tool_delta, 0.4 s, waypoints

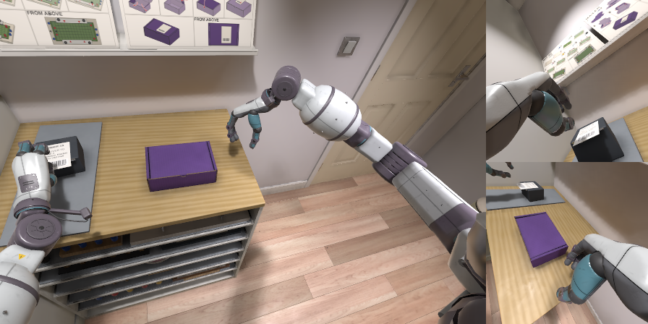R 86 607 647, 3 95 -32, -82 21 54, 58, tips 21 19 153, 29 97 155, 6 97 154. L -478 587 464, -41 50 76, 25 86 -44, 21, tips 22 -37 153, 30 -77 154, 6 -79 154. Base. Camera 1630, 11 74 66, 99 -14 0

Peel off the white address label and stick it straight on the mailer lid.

R500500500500500500501t500500500i500500500m500499500 L499543538502503504504t499502501i500497501m500498501 B500500500
